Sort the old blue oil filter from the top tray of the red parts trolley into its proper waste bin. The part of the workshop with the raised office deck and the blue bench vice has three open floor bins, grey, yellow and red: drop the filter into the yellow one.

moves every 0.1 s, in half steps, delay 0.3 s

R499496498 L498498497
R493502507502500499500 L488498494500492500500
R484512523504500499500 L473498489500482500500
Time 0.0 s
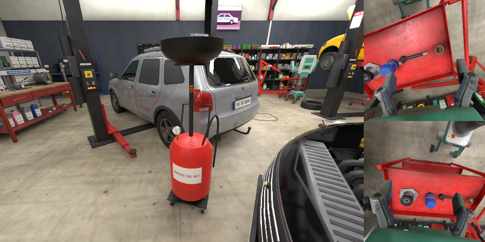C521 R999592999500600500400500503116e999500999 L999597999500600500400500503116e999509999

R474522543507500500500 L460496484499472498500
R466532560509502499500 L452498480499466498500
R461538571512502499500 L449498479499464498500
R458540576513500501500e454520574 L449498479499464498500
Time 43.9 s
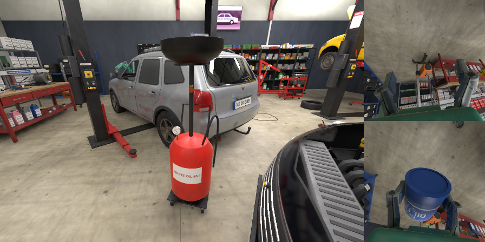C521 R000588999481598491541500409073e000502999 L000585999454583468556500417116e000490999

B528495514
B532495515
B536494517
B540493519
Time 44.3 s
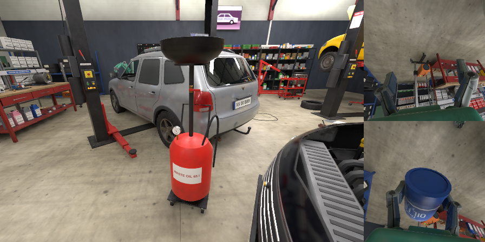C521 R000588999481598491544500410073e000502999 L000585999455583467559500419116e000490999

B543493521
B547493523
B550492525
B554491527
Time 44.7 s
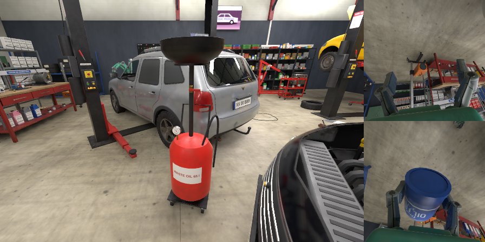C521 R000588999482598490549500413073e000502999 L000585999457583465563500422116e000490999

B557491528
B560491529
B562491530
B565490531
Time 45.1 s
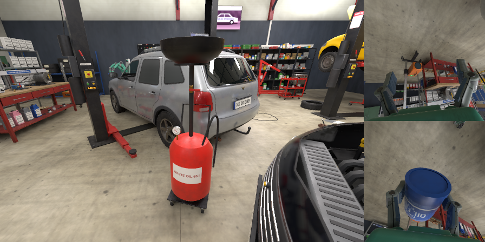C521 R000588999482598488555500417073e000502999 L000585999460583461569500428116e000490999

B566490532
B568490534
B570489534
B572489535
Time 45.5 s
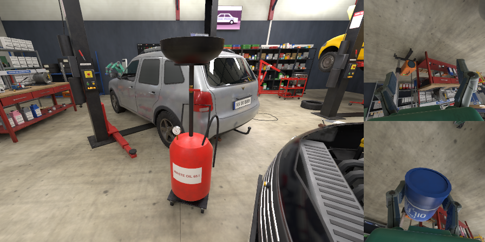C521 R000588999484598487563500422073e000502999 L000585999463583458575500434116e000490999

B573489536
B574489536
B574489536
B574489536
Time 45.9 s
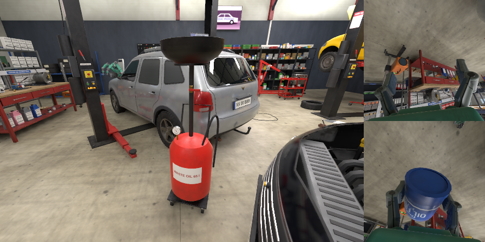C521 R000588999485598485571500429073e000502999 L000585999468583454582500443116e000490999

B574489536
B575489536
B574489536
B573489536
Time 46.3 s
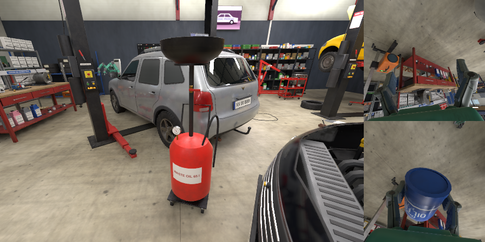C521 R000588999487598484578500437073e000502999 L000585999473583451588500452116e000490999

B572489535
B570489534
B569490534
B567490533
